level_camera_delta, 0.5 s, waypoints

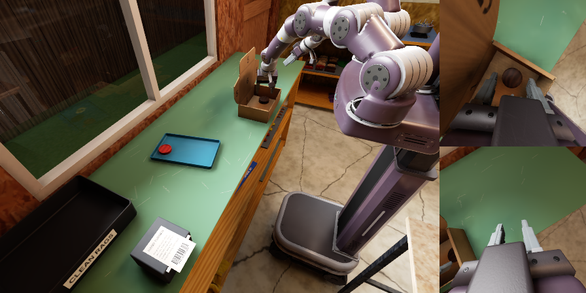R 370 505 1226, -41 77 49, 76 0 65, 39. L 213 573 1036, 4 94 34, 99 0 -11, 64. Base. Camera 648, -3 68 73, 100 4 0

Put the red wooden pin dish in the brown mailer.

R500500499 L446460392496487504500 B500500500
